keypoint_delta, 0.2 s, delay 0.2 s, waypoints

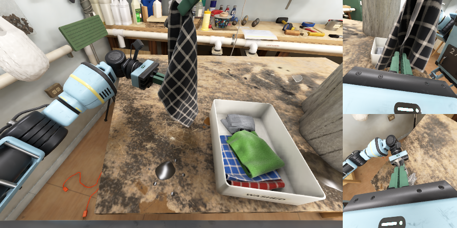R 30 44 349, -59 72 37, 53 0 85, 2. L 1 246 370, 92 14 -36, -37 -1 -93, 7. Base. Head 0 47. Camera 482, 0 73 68, 100 0 0

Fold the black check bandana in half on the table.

R500500500502501504497501497 L500500498503500509497500497 B500500500 E500501
